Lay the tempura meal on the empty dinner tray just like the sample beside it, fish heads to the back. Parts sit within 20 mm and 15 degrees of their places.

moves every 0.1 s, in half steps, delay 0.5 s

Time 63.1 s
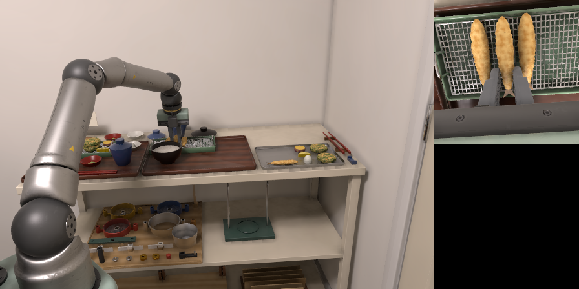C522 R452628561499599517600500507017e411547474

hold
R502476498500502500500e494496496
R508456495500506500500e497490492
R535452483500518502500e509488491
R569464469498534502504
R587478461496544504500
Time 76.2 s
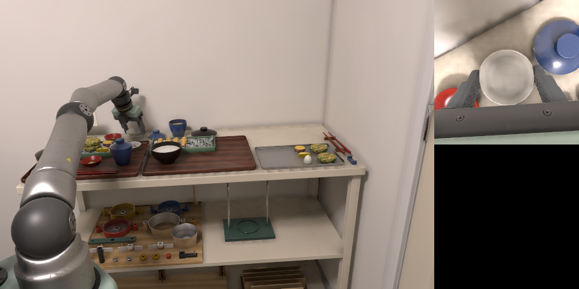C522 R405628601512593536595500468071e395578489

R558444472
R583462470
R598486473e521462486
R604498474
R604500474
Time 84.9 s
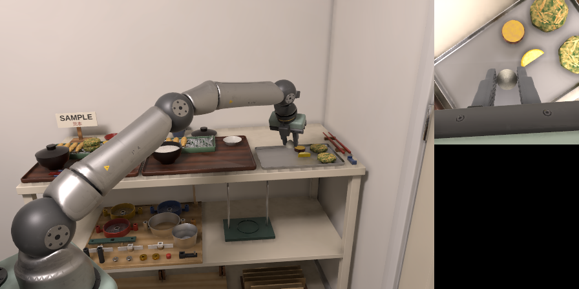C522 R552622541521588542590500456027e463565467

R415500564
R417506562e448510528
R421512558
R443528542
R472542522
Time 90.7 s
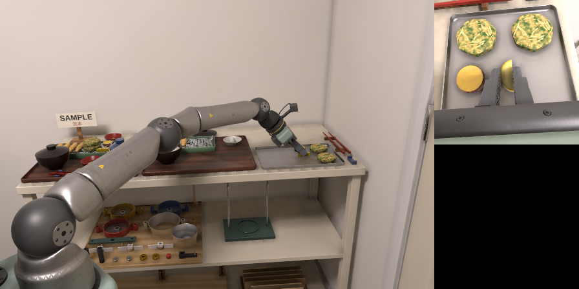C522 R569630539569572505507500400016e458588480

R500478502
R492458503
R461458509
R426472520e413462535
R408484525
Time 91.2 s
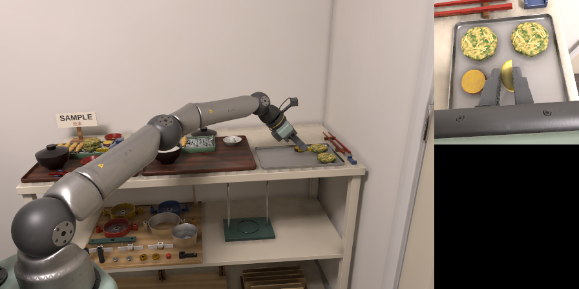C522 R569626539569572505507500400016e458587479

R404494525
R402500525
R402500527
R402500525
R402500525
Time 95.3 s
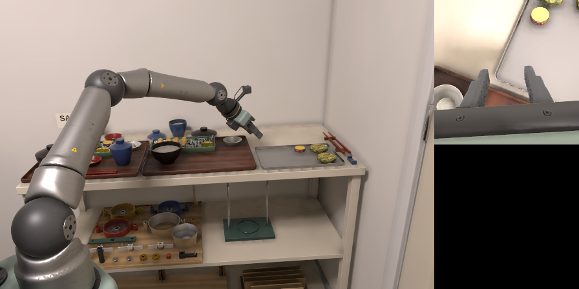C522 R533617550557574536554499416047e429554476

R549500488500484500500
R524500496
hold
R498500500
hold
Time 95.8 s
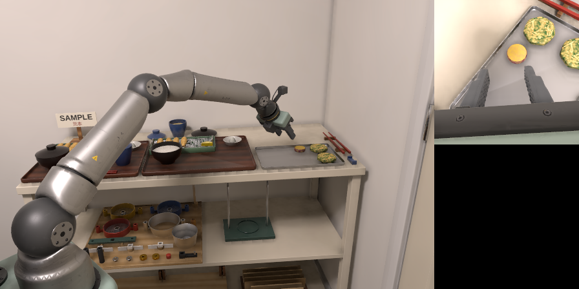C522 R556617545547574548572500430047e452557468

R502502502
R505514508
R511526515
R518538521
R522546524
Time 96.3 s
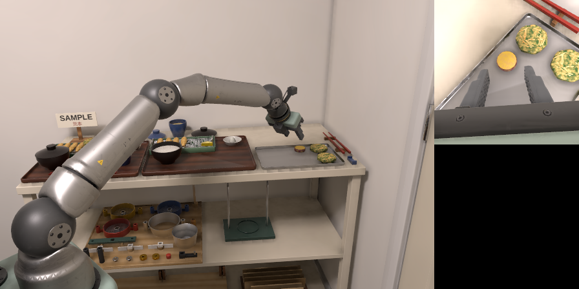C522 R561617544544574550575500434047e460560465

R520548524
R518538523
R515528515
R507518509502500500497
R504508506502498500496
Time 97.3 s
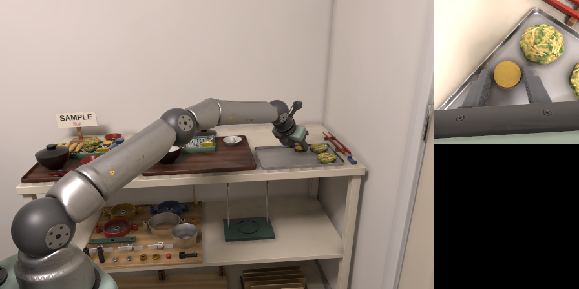C522 R567631552544574550575500434043e469580468

hold
R500500500500500500497
hold
R500500500500500500496
R500496500500500500509
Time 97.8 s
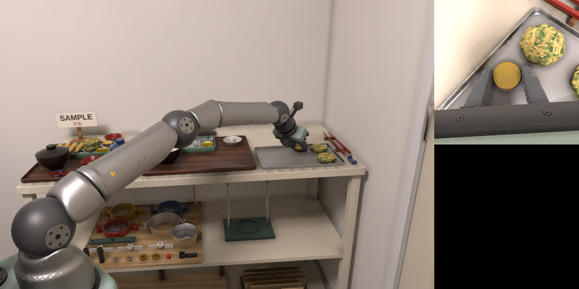C522 R568632552544574551575500434039e470581468

R500490500
R500480500
R500472500
R500474500
hold
hold
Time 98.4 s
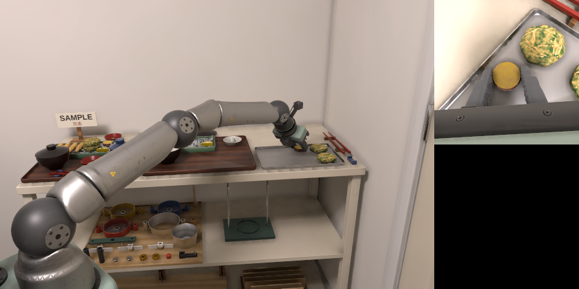C522 R568631552544574551575500434038e470581468

hold
R498478498
R492454497500498500500
R470440504500488500500
R451444512498478500500
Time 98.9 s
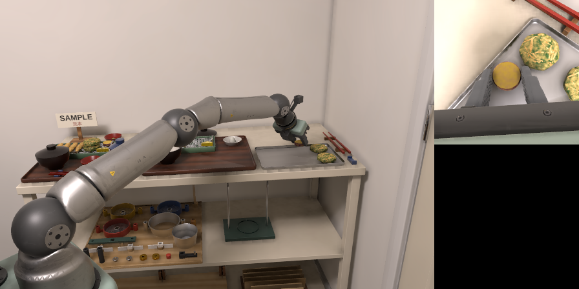C522 R568626552544574551575500434038e470580467

R438460517498470500500
R432484519500466502500
R430496521500464502500e480464494
R432500521500464500500
R432502523500464500500
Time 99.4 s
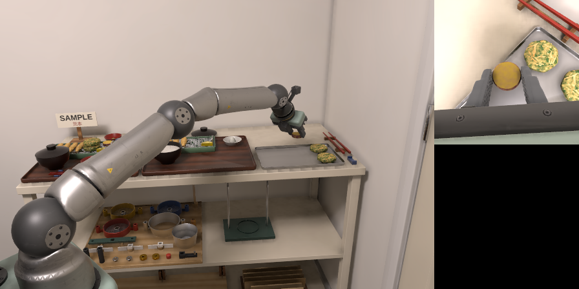C522 R562615553540574554581500441038e467571466

R432500519500464500500
R432500519500464500500
R432500521500466502500
R432500521500466502500
R430498519500464500500
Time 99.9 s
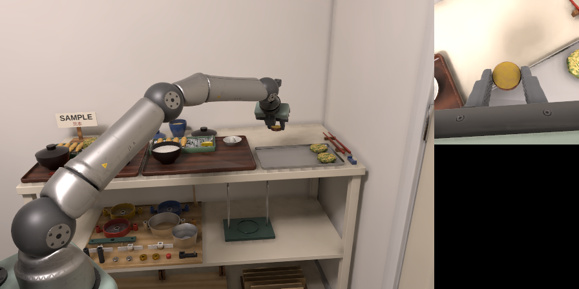C522 R545613559522574563595500468038e463562464

R431500517500464500500
R433500517500464500500
R433500517500464502500
R433500517500464502500
R433502517500466500500
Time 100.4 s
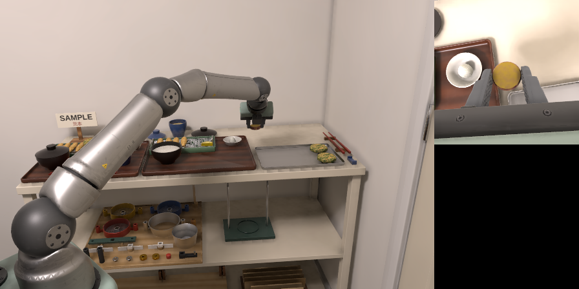C522 R526613564499574567600500501038e461558463

R433500517500466500500
R433500517500464500500
R433502517500464500500
R433508515500466500500
R437514515500466500500
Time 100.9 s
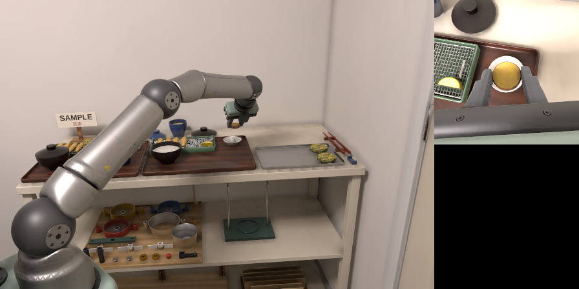C522 R505613569475574562592500538038e461560465

R445530514500470502500
R457546513500478502500
R475550508500486500500
R490548505
R498534502500498500500
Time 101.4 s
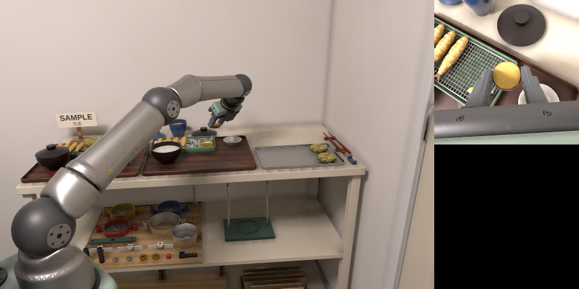C522 R486614574456574550574499567038e460568471

R500518500
R500510500
R500506500500500500510
R500502500500500500505
hold
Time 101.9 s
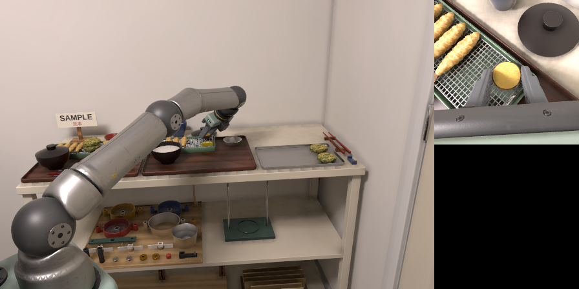C522 R480626576450574544566500575038e459576474

hold
hold
hold
hold
R500476500
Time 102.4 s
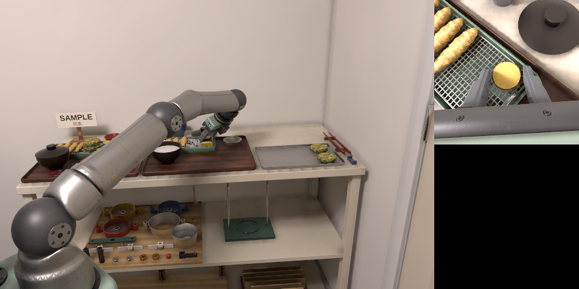C522 R480628576450574544566500575043e460577475

R506454498500502500500
R529448484500514500500e497460484
R558458470500528500527e500434468
R581472458500538500500e505430458
R594492453500542500500
R596500451500544500500
R598500449500544500500
R598500449500544500500
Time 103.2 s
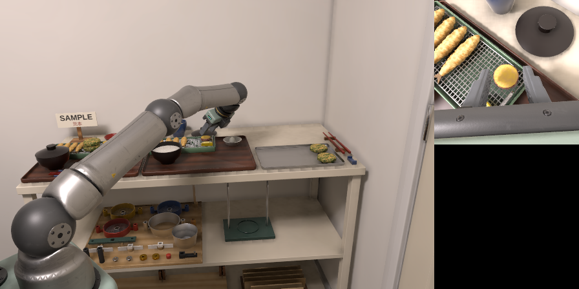C522 R484619573453574548571500570043e459568471

R598500449500544500500
R598500449500544498500
R598500447500544498500
R596498447500546500500e503490488
R596500445500546500500
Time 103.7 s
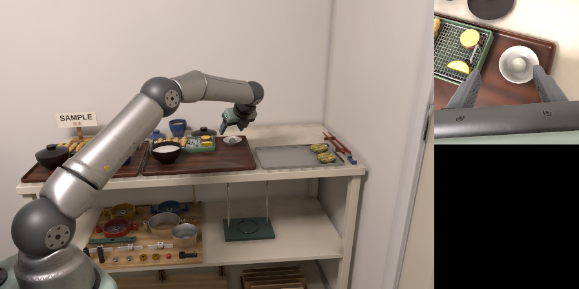C522 R508617562473574561592500540070e462557461

R596502447498544500500
R599500443498544500500
R598502445500544500500
R596500445500544498500
R594500445500544498500
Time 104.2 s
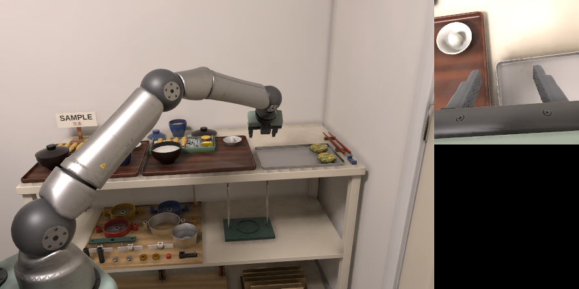C522 R538617546504574567600500493070e464552454

R588498449500542500500
R571500457500534500500
R548502472500522500500
R525500486500512498500
hold
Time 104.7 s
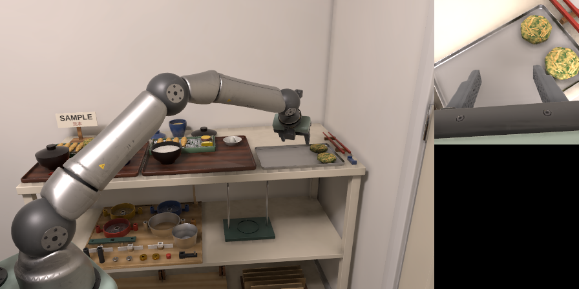C522 R565617530532574559588500453070e469556453

R498498502
hold
R500502502
R506512506
R513526515
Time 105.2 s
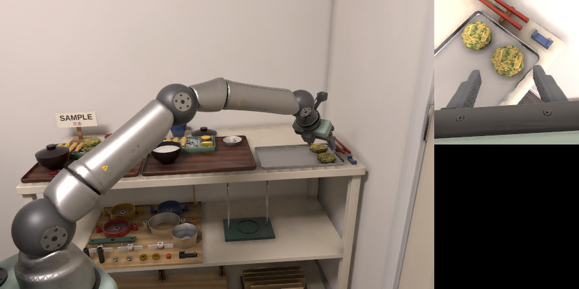C522 R579617522544574550575500434070e472561454

R520540522
R524546526
R522546526
R518540521
R515528515
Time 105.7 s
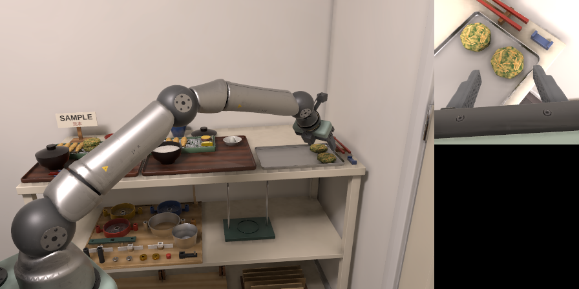C522 R580619524544574550575500434070e474564455

R509516509500500500497
R504508506
R502506502500500500496
hold
hold
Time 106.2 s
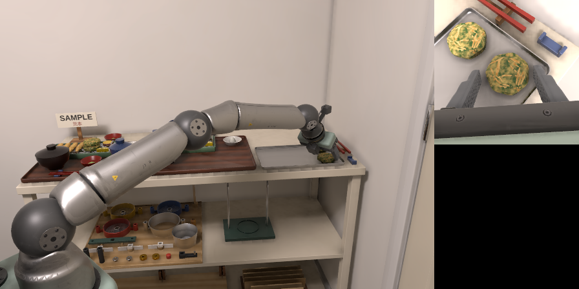C522 R586631530544574550575500434070e481581457

hold
R500500500500500500497
hold
R500500500500500500497
hold
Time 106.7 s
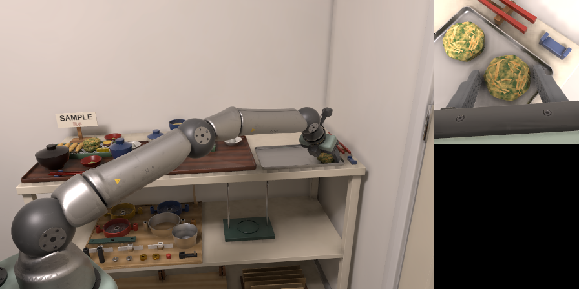C522 R586632530544574550575500434066e482583456

R500500500500500500497
hold
hold
R500500500500500500497
hold
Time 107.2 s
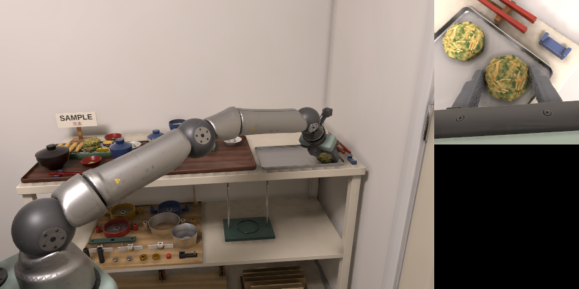C522 R586632530544574550575500434060e482583456

hold
R500500500500500500497
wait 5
R500494500
R500486500
R500474500
R500470500
R500480500
hold
hold
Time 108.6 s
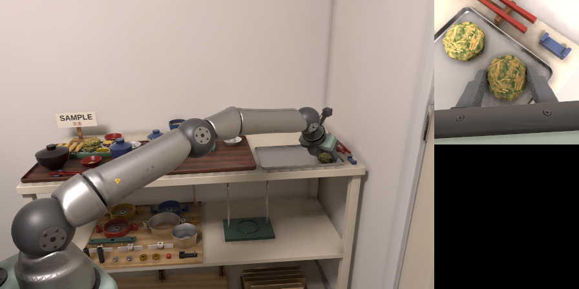C522 R586631531544574550575500434055e482583456

hold
R496476500
R486454501
R457456509500504500500e450426524
R430476521500506500500e421408538
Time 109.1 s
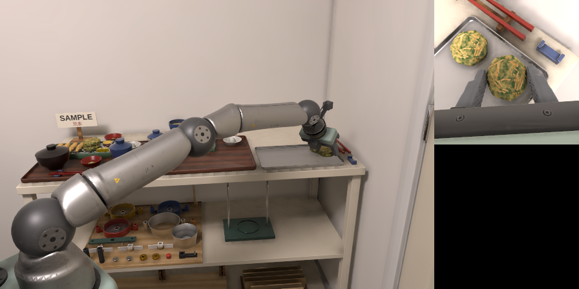C522 R586626530544574550575500434055e482582456

R412486527500508500500e409412539
R404496529500510500500
R397500534500510500500
R397500532498510500500
R399500532498510502500
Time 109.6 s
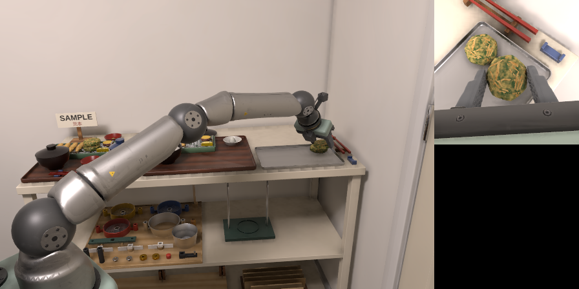C522 R580619532545574550574500433055e477574458

R399500534500512502500
R399502534500512500500
R399500534498510500500
R399500532498510500500e404498527
R399500532500510500500e404506525
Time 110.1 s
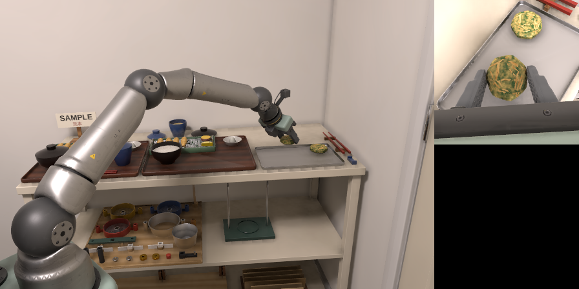C522 R550618541550574545567500426055e447552468

R397500534500510500500
R399500534500510500500
R399500534500510500500
R399500532500510500500
R397502532498510500500
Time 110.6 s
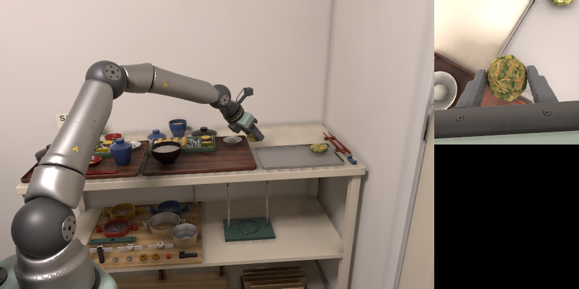C522 R521618551554574540559500419055e421549475

R399502534498510500500
R403504535500510500500e423540508
R407510531500510500500e431542507
R430528523500506500500e451538508
R463546511500504500500
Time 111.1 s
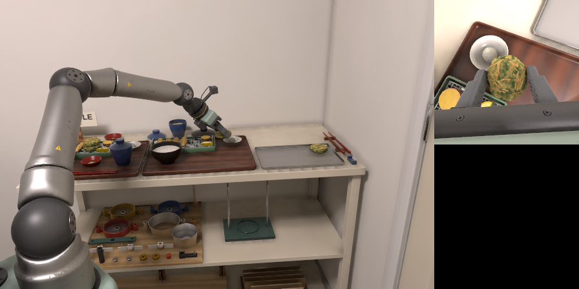C522 R496618559557574535552500414055e400553478

R488542505
R496526502
R498510498
R494504500
R492502501
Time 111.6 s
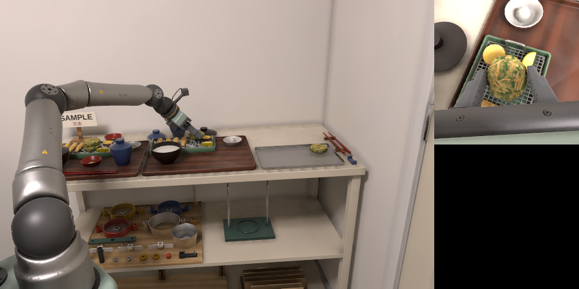C522 R472624566560574530544500410055e380565480

R496502500500500500513
hold
hold
hold
R500476500
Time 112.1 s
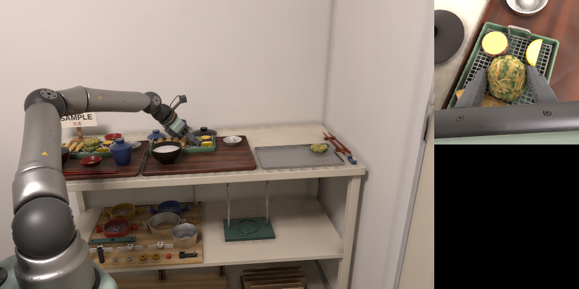C522 R471627567560574530544500410055e379566481

R506454498
R531450492
R561460487502498498503
R586476480502496494500
R598494477503496492500
R602504478504496494500
